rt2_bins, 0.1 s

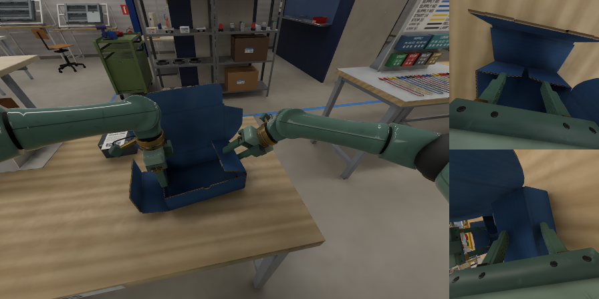R 568 -122 948, 30 64 -70, 10 -75 -65, 59. L 530 109 936, -3 0 -100, 99 10 -3, 65. Base. Head -11 42. Camera 160 -16 1347, 73 -13 -67, -18 -98 0

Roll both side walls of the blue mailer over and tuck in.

0 128 128 125 116 127 128 125 128 128 128 128 128 128 103 128 128 128 128 128
